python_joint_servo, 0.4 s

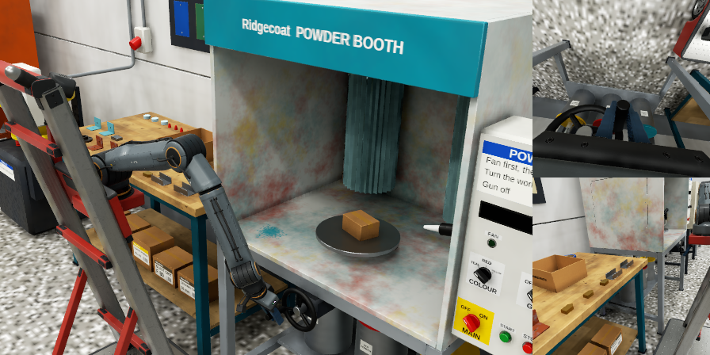R joints 82 64 86 54 37 -128, 260 -635 711, 50 -1 -87, 0 100 -1, 22. Torso joints 668. Camera -923 -1823 1923, 64 67 -38, 72 -69 0
arm.servo_j([1.429, 1.122, 1.506, 0.944, 0.654, -2.238])
arm.gripper.move(0.022)
torso.move(0.668)

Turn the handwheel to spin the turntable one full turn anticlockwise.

arm.servo_j([1.432, 1.004, 1.507, 0.833, 0.730, -2.097])
arm.gripper.move(0.017)
